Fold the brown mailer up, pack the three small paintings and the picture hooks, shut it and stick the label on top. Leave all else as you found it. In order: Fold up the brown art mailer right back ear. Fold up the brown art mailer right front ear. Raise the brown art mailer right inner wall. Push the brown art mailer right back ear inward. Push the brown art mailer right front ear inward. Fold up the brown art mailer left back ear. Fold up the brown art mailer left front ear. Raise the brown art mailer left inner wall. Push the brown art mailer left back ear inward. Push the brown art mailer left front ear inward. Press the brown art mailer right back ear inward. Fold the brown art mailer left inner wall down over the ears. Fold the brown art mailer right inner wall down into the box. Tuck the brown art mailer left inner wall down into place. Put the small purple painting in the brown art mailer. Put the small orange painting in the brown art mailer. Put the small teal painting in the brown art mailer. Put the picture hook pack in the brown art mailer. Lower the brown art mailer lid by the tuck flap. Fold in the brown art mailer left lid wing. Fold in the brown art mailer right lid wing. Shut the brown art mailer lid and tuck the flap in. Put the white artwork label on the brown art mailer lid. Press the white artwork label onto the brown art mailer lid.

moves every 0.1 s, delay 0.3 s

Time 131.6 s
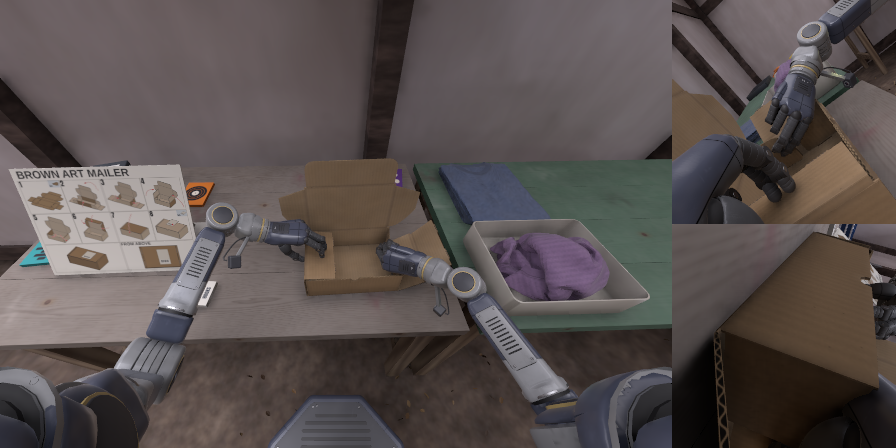C548 R537641355493543590400500492000t514541623i522553625m504552625r490543556l478542551e595620241 L482633343544590503411544493045t515483624i524424625m506423626r490460566l479461559e417620273 E500548

L502504499503500514500t501492499i500503499m500504499r500500499l500500499
L503506499506499517500r500500498
L504508498507499517500t501492499i500503499m500504499l500500498
L503508498508498517500t500495500r500500498
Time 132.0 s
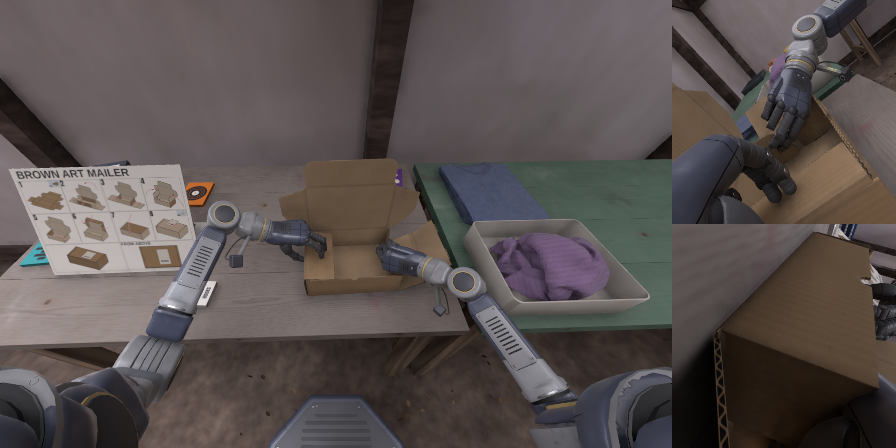C548 R537641355493543590400500492000t514541623i522553625m504552625r490543556l478542551e595620241 L482634343538593504408538494043t515483624i524426626m507424625r490460566l479461559e417619273 E500548

R500508500 L503509498508498516500i500504500m500503500
L503510497508498515500l500500499
L503510497508498514500t500496499i500503500m500502500
L502509498508497512500m500503500
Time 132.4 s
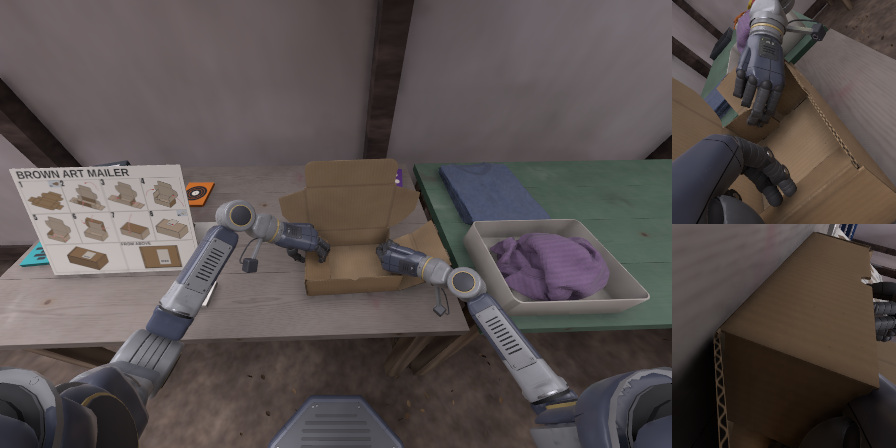C548 R537641355493543590400500492000t514541623i522553625m504552625r490543556l478542551e595620241 L482637343513598515401514494034t515477624i524428624m507428624r490460564l479460557e416618275 E500548

L501508498506497510500t500495499i500503500
L499507499504498506500t501494499m500502500r500499499
L498504500503499503500t501493499i500503500m500502499l500500499
L498502500501500502500t501492499i499504500m500503499r499499498
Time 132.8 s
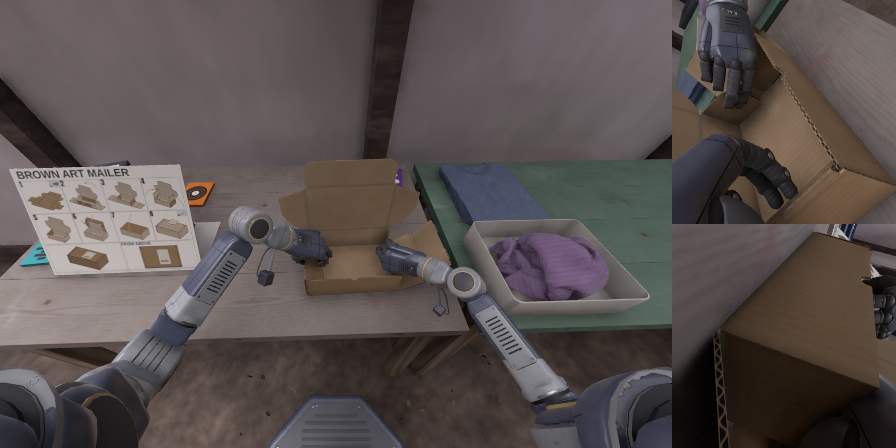C548 R537641355493543590400500492000t514541623i522553625m504552625r490543556l478542551e595620242 L482640343493596527401495491030t515475623i524431624m507431624r490460563l479460557e416618275 E500548

Lt501492499i499505499m500504499
L499502501t501492499i499507499
L499502501500500500500t501490498i499508498m499505499r500500499l501499499
Lt501489497i499508498m499506498
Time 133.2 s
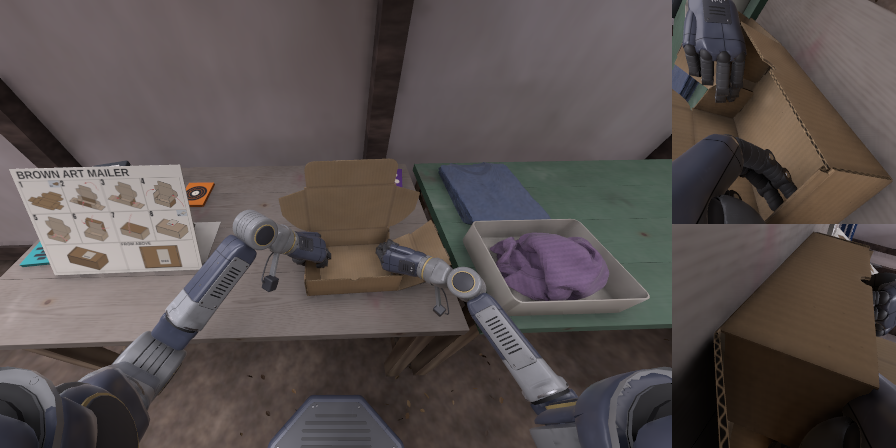C548 R537641355493543590400500492000t514541623i522553625m504552625r490543556l478542551e595620242 L481641343488595530401490490025t515472623i523432625m507433624r490459562l478460556e416619274 E500548

Lt501487496i499509498m499506498r500500499
Lt502486496m500507498r500500499l500500499
Lt502485496i499509498r500499498
Lt502484496i499510498m500507498l500500499
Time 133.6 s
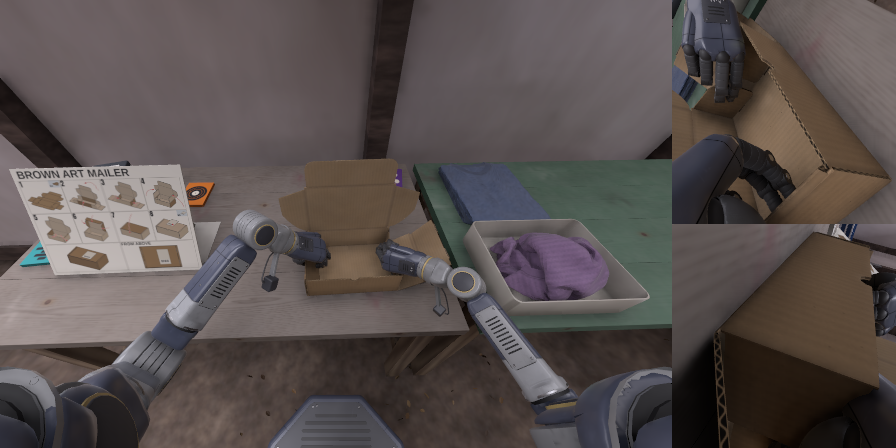C548 R537641355493543590400500492000t514541623i522553625m504552625r490543556l478542551e595620242 L481642343488595530401490490022t515471623i523433625m506434624r490459561l479460555e416619274 E500548

Lt502483495i499510497m500508497e497498500
L499501501t502482495i499511497m500509497l500500499
L498501501t502480494i499512497m500510497r500500499
hold
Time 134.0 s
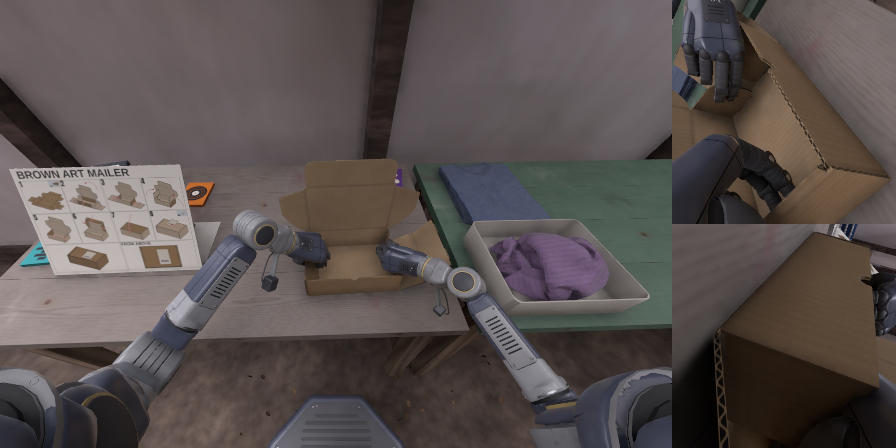C548 R537641355493543590400500492000t514541623i522553625m504552625r490543556l478542551e595619242 L481642343488595530401490490021t515470623i523434625m506435624r490458559l478460554e416619274 E500548

Lt502479493i498514496m499512495l501499499
L498501500500501497500t502478492i497515495m499513494r500499499
L497501500500502492500t503476492i497516495m499514494
L496500500500504488500
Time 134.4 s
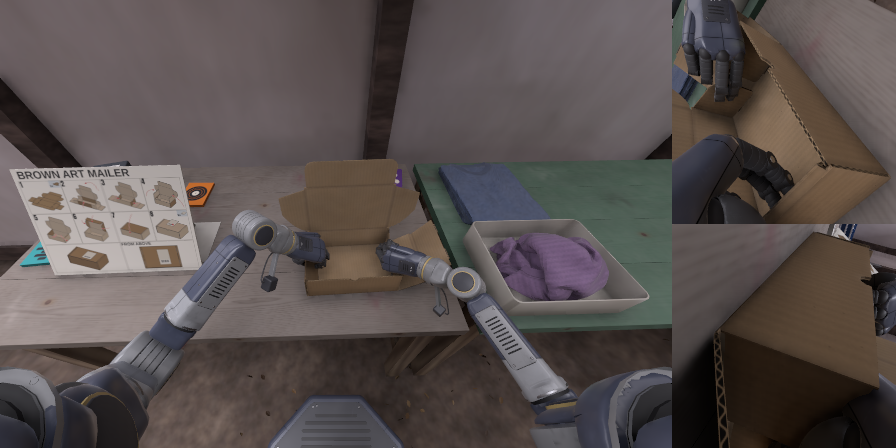C548 R537641355493543590400500492000t514541623i522553625m504552625r490543556l478542551e594620242 L481642343488595530401491490019t515469623i524435625m507436625r490458558l478460553e415618274 E500548

L496500500501505485500t504475491i498516495m499514494r500500499l500500499
L496500501501506483500
L496500501501506482500i498517494m500514493r500500498
L497500501501505482500
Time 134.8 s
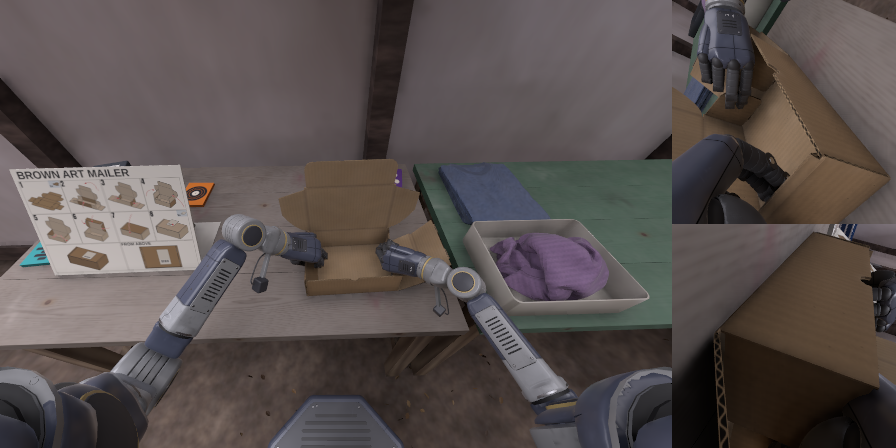C548 R537641355493543590400500492000t514541623i522553625m504552625r490543556l478542551e594620242 L480642342501595531400503494016t515467623i523435625m506437624r490457558l479459552e415620270 E500548

L497500501501505483500
L499500501501504488500
Lt502479492m498515493
L502501500500499502500
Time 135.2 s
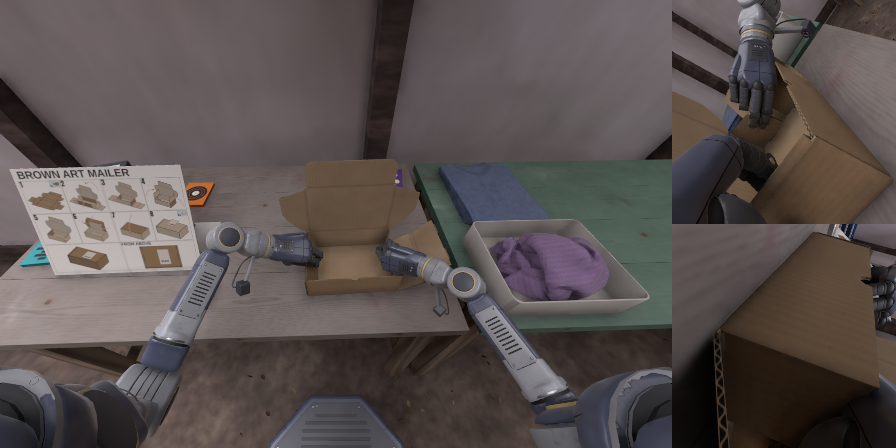C548 R537641355493543590400500492000t514541623i522553625m504552625r490543556l478542551e595620242 L479641343527591531404528502014t515466623i523436625m507437624r490457556l478459551e417624263 E500548

L503503499499497510500
L504503500499495515500
L504505500499495515500e493494511
L503505501499496512500
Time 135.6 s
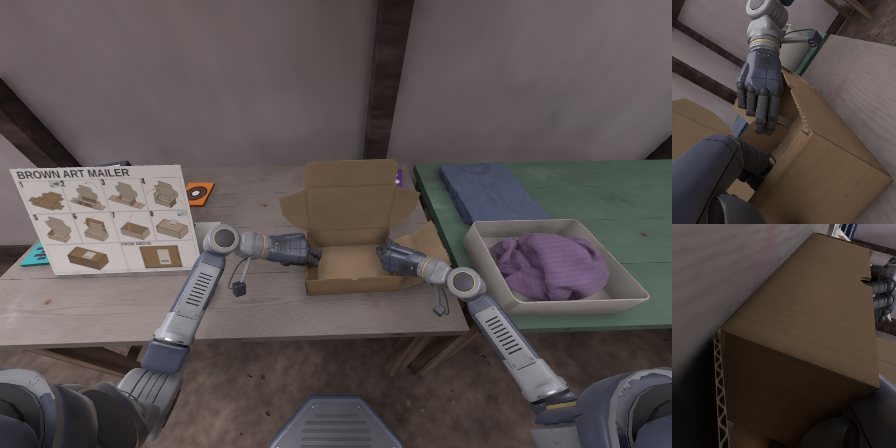C548 R537641355493543590400500492000t514541623i522554625m504552625r490543556l478542551e595620242 L479641343532590531405532504014t515465622i523436625m506437625r490457556l478459551e418624261 E500548

hold
L501505501499499502500
Lt503478491i499512495m500511494
hold
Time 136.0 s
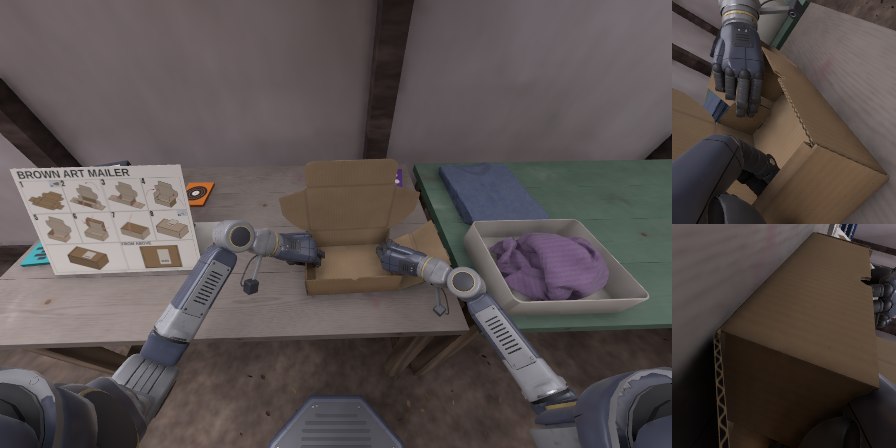C548 R537641355493543590400500492000t514541623i522553625m504552625r490543556l478542551e595620242 L480641343509594532401511497011t514466623i523439624m505440623r490457556l478459551e415622266 E500548

L501504501500499503500
L502503501499497509500
L503503501498496513500
L503503501499496514500
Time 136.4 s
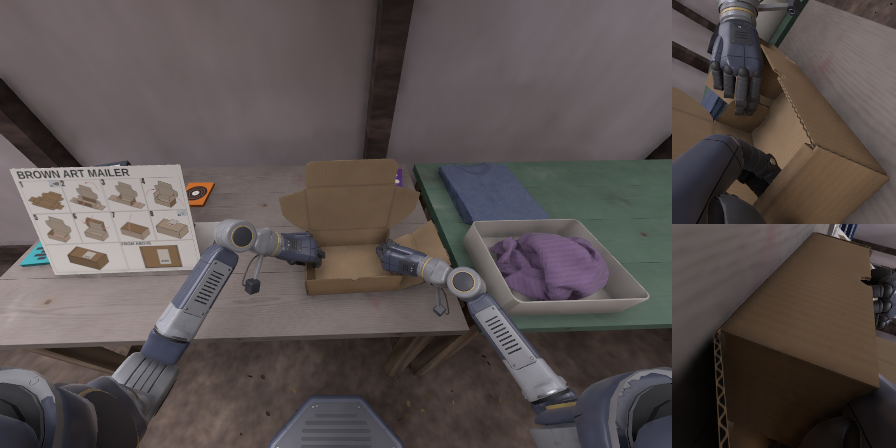C548 R537641355493543590400500492000t514541623i522553625m504552625r490543556l478542551e595620242 L480642343508595531401510496011t514465623i523439624m505440623r490457556l478459551e415622266 E500548

Lt503477491i498510497m500510496
L500501500500501497500
L498500500500504488500
L497500500501505484500
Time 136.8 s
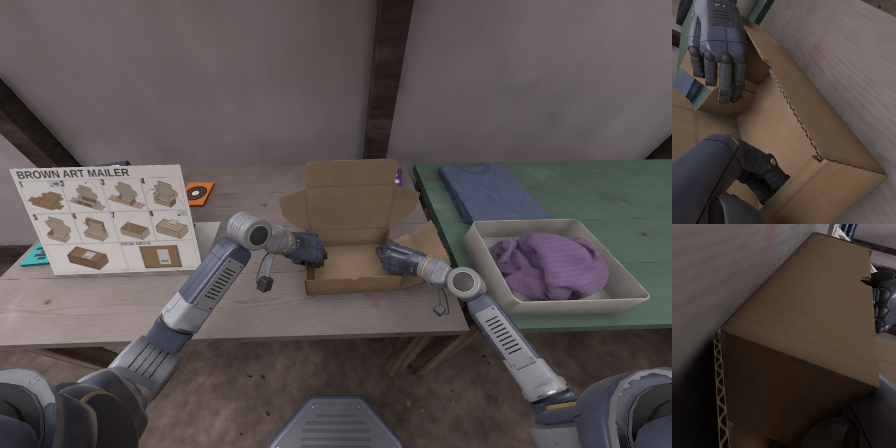C548 R537641355493543590400500492000t514541623i522553625m504552625r490543556l478542551e595620242 L480642343490595530401493491010t514466623i523441623m505441622r490457556l478459551e415619272 E500548

L497500500501505483500t503474490i499512496m500511495
L497500501501506482500
L498500501501506482500m499513494
L499499500501505484500
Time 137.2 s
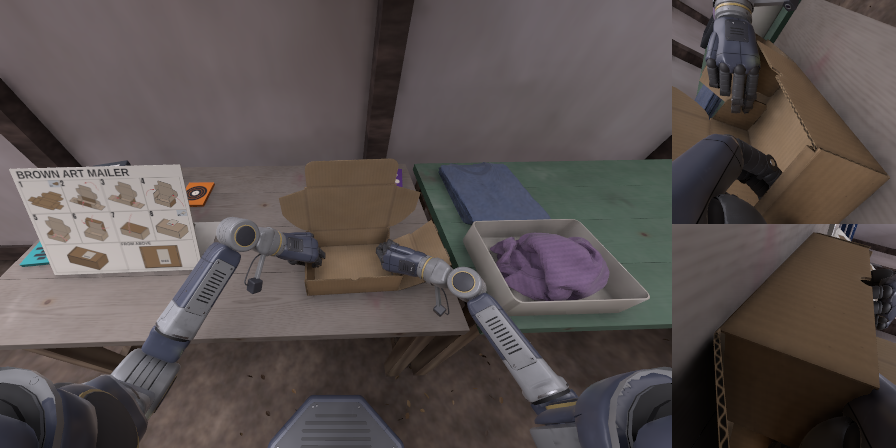C548 R537641355493543590400500492000t514541623i522553625m504552625r490543556l478542551e595619242 L480641342508595531401510496010t514465623i523440624m506441623r490457556l478459551e415621267 E500548

L500499500501503488500t502478491i497515495m499515492
hold
L503500500500499502500
L504502499499497510500e494495506
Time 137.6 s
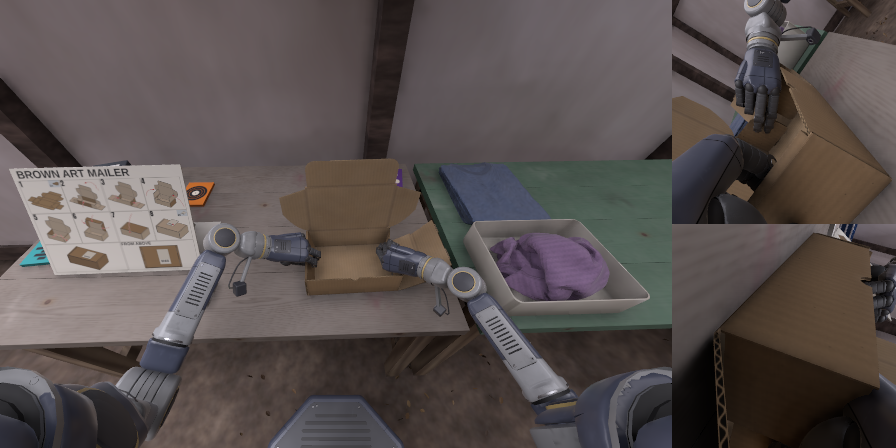C548 R537641355493543590400500492000t514541623i522554625m504552625r490543556l478542551e595619242 L479641343532590531405532504010t514464623i524439625m506440625r490457556l478459551e418624262 E500548

L505503499499496515500
L505504500499495516500
L504505500499496513500
hold
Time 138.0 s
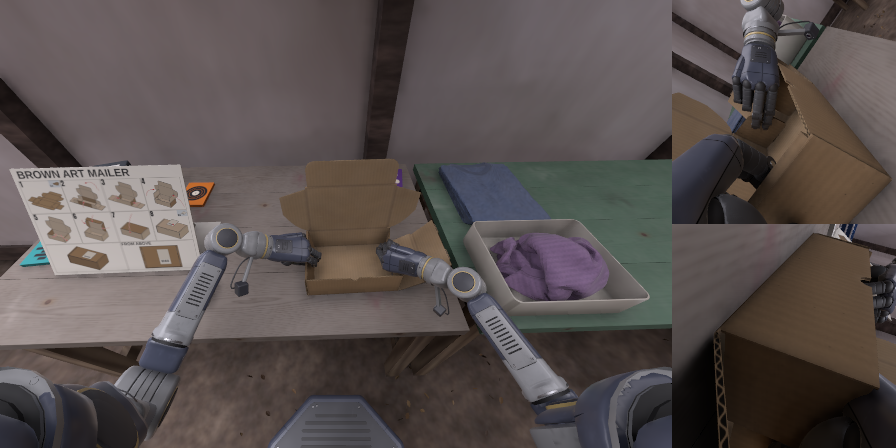C548 R537641355493543590400500492000t514541623i522554625m504552625r490543556l478542551e595620242 L479642343524592532403525501009t514464622i523440625m508440624r490457556l478459551e417624262 E500548

hold
Lt504476490i499511495
hold
L502504500499499503500
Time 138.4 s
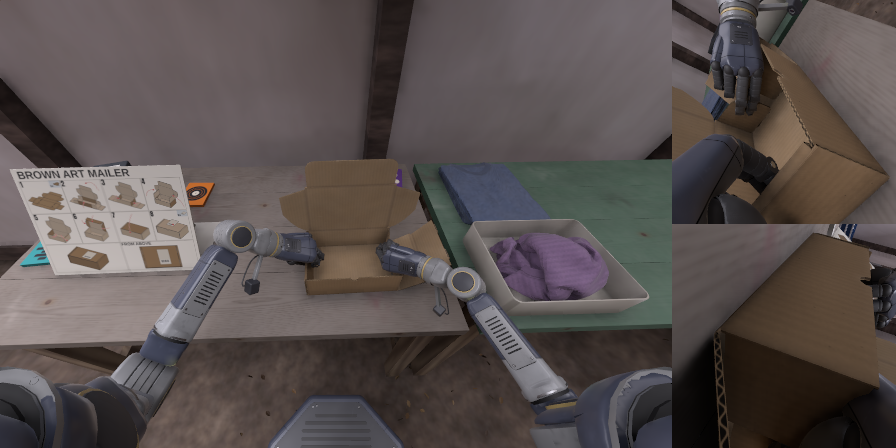C548 R537641355493543590400500492000t514541623i522554625m504552625r490543556l478542551e594620242 L480642343509594532401511496008t514465623i522442625m508442623r490457556l478459551e415622266 E500548

L503503500498497510500
L503503500498496514500
L503503500499496514500
hold
L500501499500501497500i499509497
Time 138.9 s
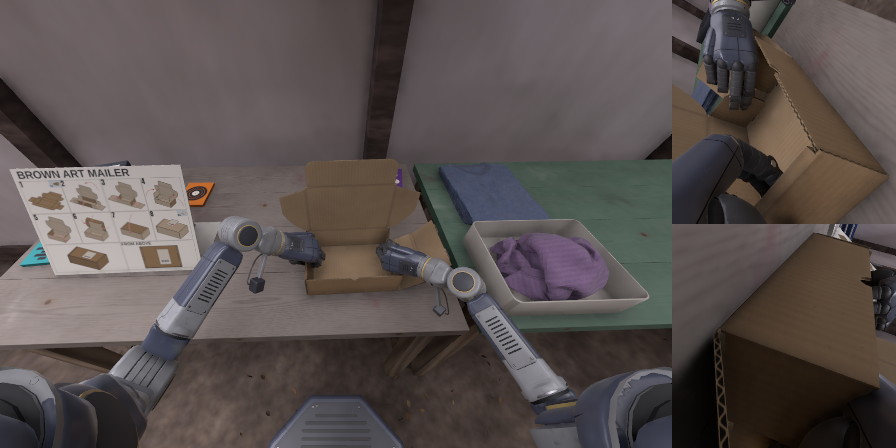C548 R537641355493543590400500492000t514541623i522554625m504552625r490543556l478542551e595620242 L480642343499595531400502493008t514465623i523442624m508442623r490457556l478459551e415620269 E500548

L499501499500504488500
L498500499500505484500
L498500499501506482500
L498500499501506482500
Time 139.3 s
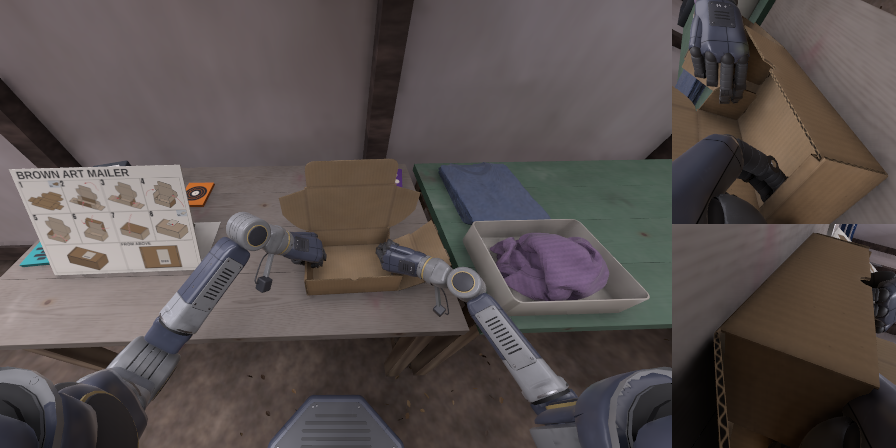C548 R537641355493543590400500492000t514541623i522554625m504552625r490543556l478542551e594620241 L480642343495595531400498492008t514465623i523443624m508443622r490457556l478459551e414619272 E500548

L498500500501506483500
L499499500501505484500
L500499500501503488500
Lt504478491i497511495m497514491e499500498
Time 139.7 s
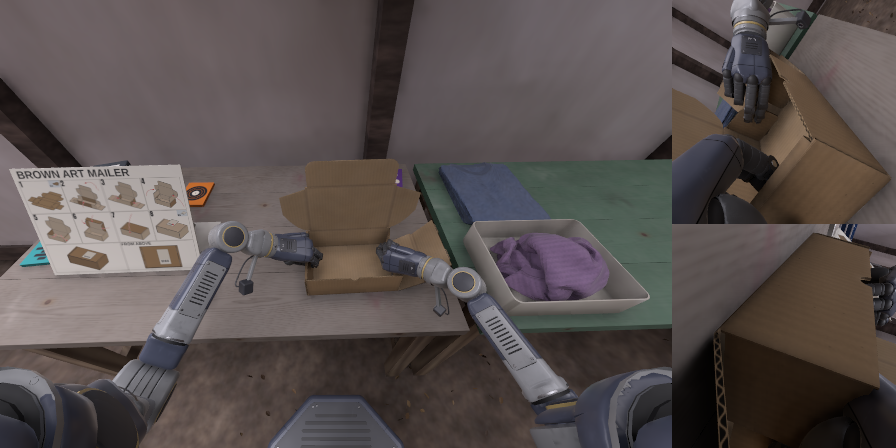C548 R537641355493543590400500492000t514541623i522554625m504552625r490543556l478542551e595620241 L479641343522593531403523500008t515464623i524442624m508442623r490457556l478459551e416623264 E500548

L503500499500500502500
L504501499499497510500
L505502499499495515500
L505504499499495516500
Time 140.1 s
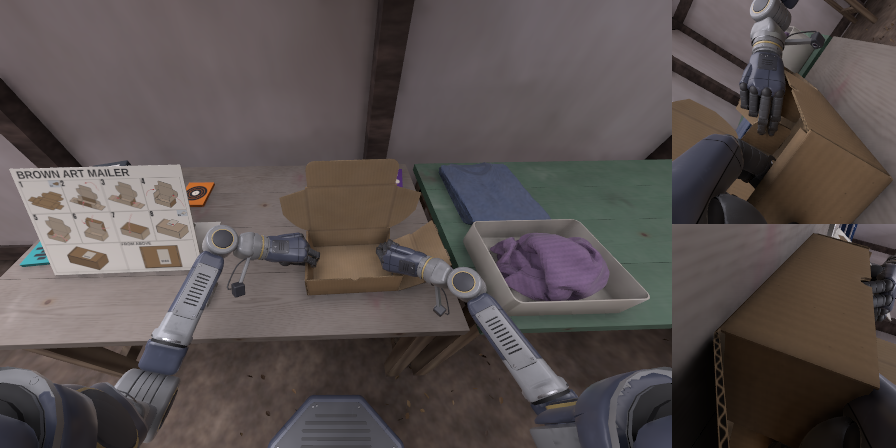C548 R537641355493543590400500492000t514541623i522554625m504552625r490543556l478542551e595620241 L479641343533589531406534504008t515464622i523441625m507441624r490457556l478459551e417624261 E500548

L504504500499496513500
L503504500
hold
L501504500499500500500
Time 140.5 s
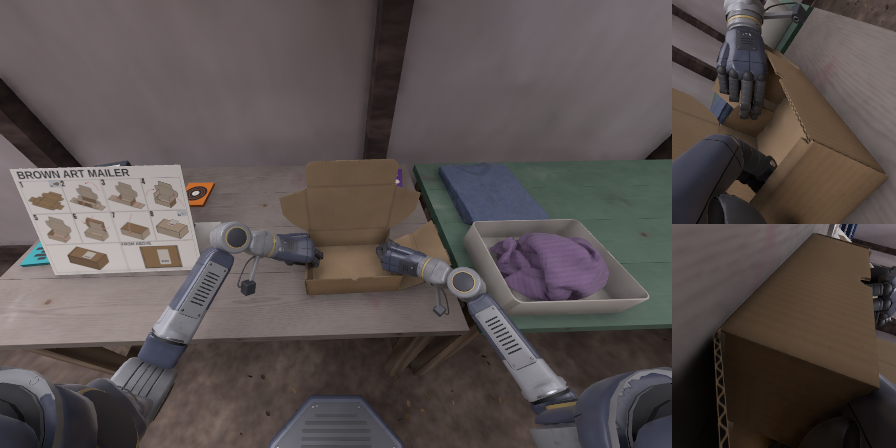C548 R537641355493543590400500492000t514541623i522554625m504552625r490543556l478542551e595620242 L479642343512594532401514497007t514464622i522442624m506442623r490457555l478459551e415622265 E500548

hold
L502503500499499503500
L503502500499497509500
L504502500498496513500
L504502500498495514500t505477491i499509497m499512494
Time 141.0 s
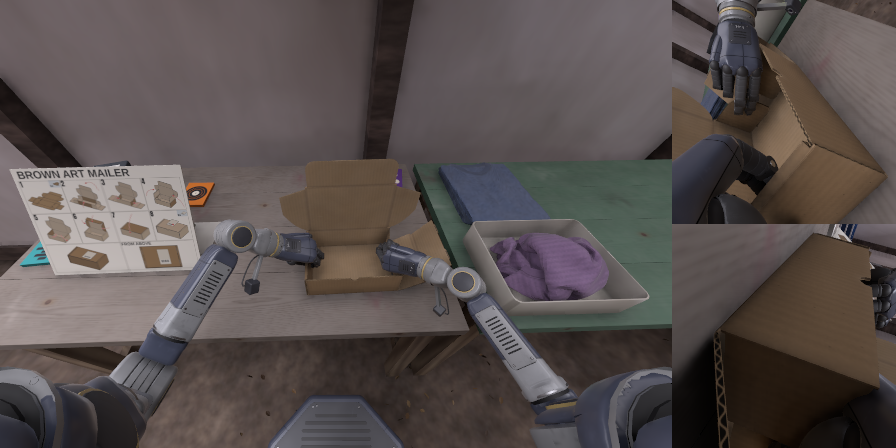C548 R537641355493543590400500492000t514541623i522554625m504552625r490543556l478542551e595620242 L479642343508595532401510496006t514464622i522442624m506443622r490457556l478459551e415621266 E500548

hold
L501500500500501497500
L499500500501504488500t506475490i500507498m500510495
L498500500501505483500
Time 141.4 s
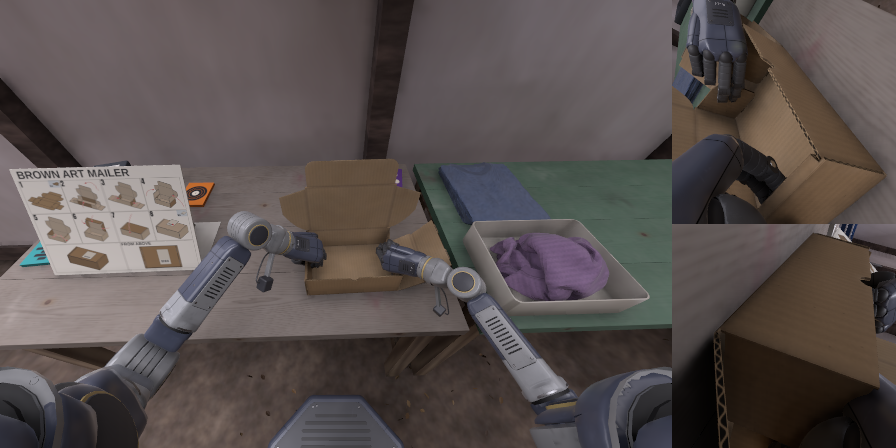C548 R537641355493543590400500492000t514541623i522554625m504552625r490543556l478542551e595620242 L480642343490595530401492490006t514465623i522444623m506444621r490457556l478459551e414618273 E500548

L497500500501506482500e501508480
L498500499501506482500
L499499499501505483500t504476490m499512493
L499499500501504484500
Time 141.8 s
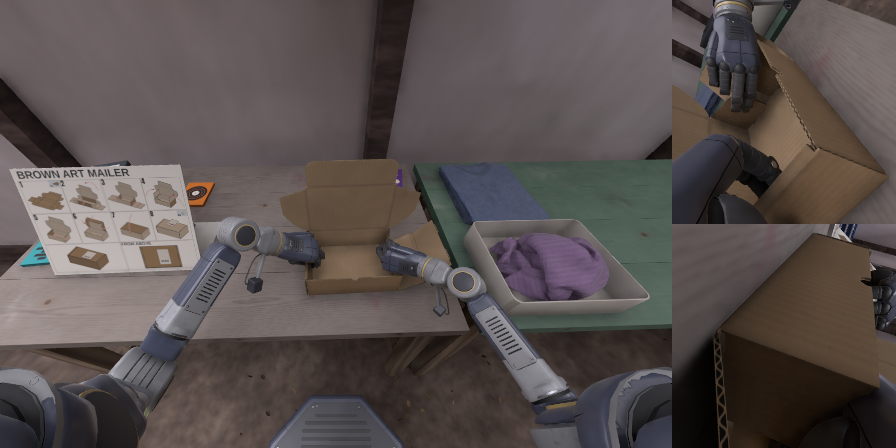C548 R537641355493543590400500492000t514541623i522554625m504552625r490543556l478542551e595620242 L480642343508595531401510496006t515464623i524443624m506443622r490457556l478459551e415621268 E500548

hold
L503500499500499504500
L505501499499496513500t504478491i498510496m499514491
L506502499499495516500
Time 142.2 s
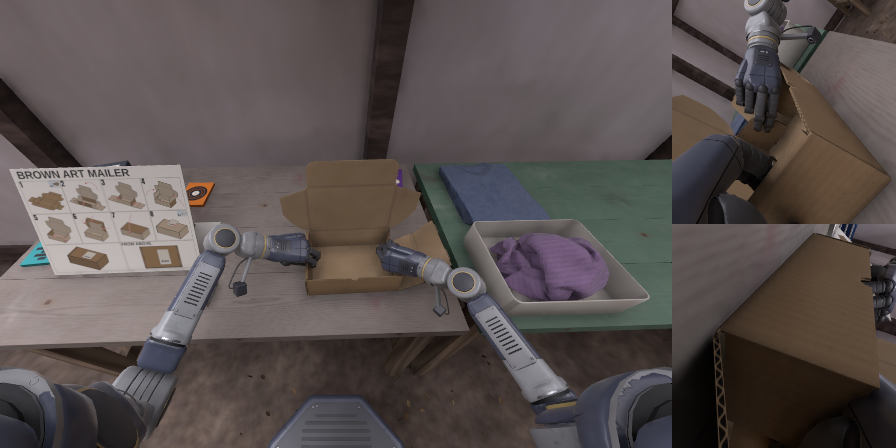C548 R537641355493543590400500492000t514541623i522554625m504552625r490543556l478542551e595620241 L479642343531590531405532503007t515463623i524442625m507442624r490457556l478459551e416623262 E500548

L506504499499495517500e492491516
L505506499498495516500
L505508499498495514500
L504510499499497511500
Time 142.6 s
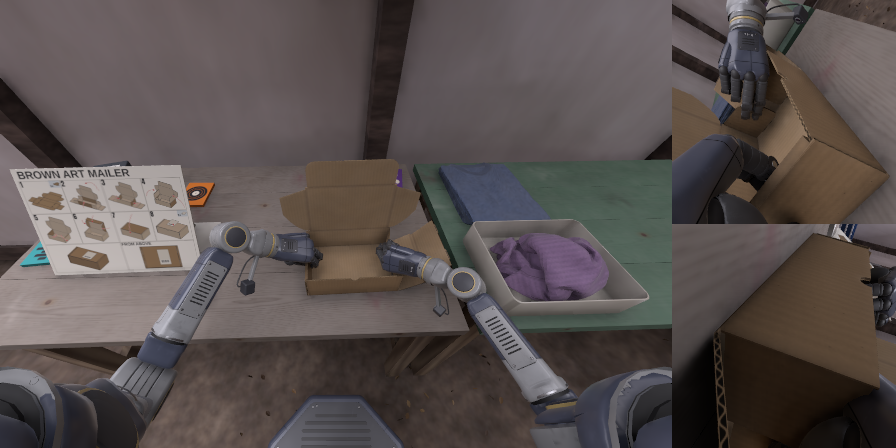C548 R537642355493543590400500492000t514541623i522554625m504552625r490543556l478542551e595620242 L479642343512594532401514497005t515463623i524443624m508443622r490457556l478459551e415622264 E500548

L503512499499498507500t505477490i498506497m497511494
L502514499t504475489i498508497m498506499
L501512500
L500507500498501498500
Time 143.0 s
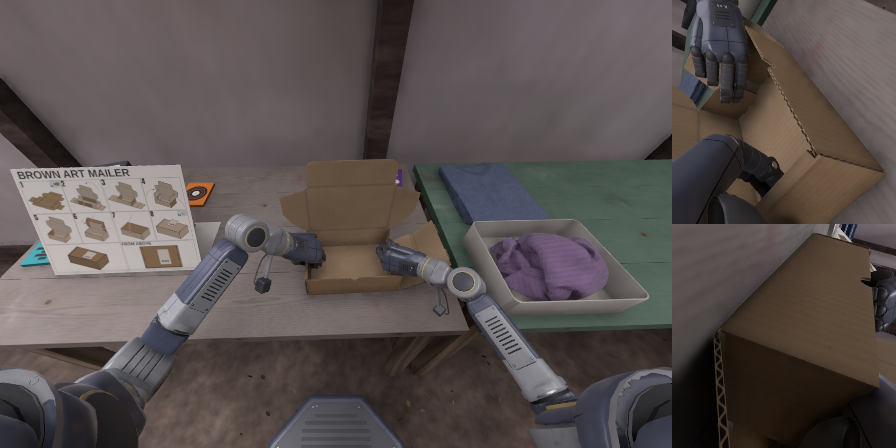C548 R537641355493543590400500492000t514541623i522554625m504552625r490543556l478542551e595620242 L480642343493595532400496491004t514464623i524445623m508445620r490457556l478459551e413618272 E500548

L500504500499502495500
L500502500499503493500
L500501500499503493500
L501501500m499507497
